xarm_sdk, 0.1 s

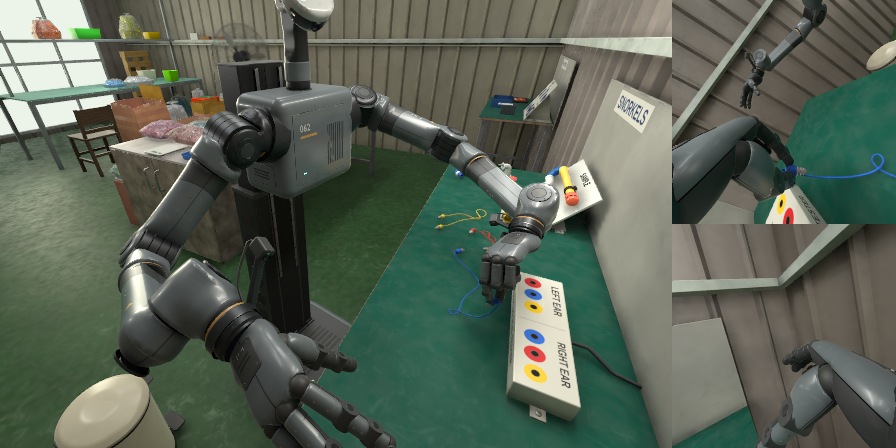R 557 -455 242, 69 50 -52, 70 -64 32, 96, tips 17 -13 122, 29 106 123, 6 107 125, -18 107 121. L 617 -49 114, 22 -41 -88, 33 88 -33, 0, tips 16 -34 123, 24 -57 125, 6 -45 63, -14 -43 57. Base. Camera 651 -610 559, -53 67 -51, 79 62 0
right.set_servo_cartesian([556.9, -455.5, 242.5, 148.5, -52.3, 73.8])
right.set_gripper_position(850)
right.move_thumb(16.8, -12.7, 121.9)
right.move_index(29.1, 106.0, 123.5)
right.move_middle(5.6, 107.0, 124.6)
right.move_ring(-18.0, 106.8, 121.1)
left.set_servo_cartesian([616.6, -48.5, 114.3, -159.5, 19.6, 166.7])
left.set_gripper_position(1)
left.move_thumb(16.1, -34.3, 122.9)
left.move_index(24.4, -56.7, 124.5)
left.move_middle(5.6, -45.1, 63.4)
left.move_ring(-13.6, -43.2, 56.7)
base.move(0.0, 0.0, 0.0)

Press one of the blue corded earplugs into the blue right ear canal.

right.set_servo_cartesian([556.8, -455.3, 242.6, 148.5, -52.3, 73.8])
left.set_servo_cartesian([636.5, -45.6, 112.3, -157.2, 26.6, 173.6])
left.set_gripper_position(0)
left.move_thumb(18.5, -43.2, 120.5)
left.move_index(23.4, -47.9, 120.7)
left.move_middle(5.6, -45.1, 63.3)
left.move_ring(-13.4, -42.8, 57.0)
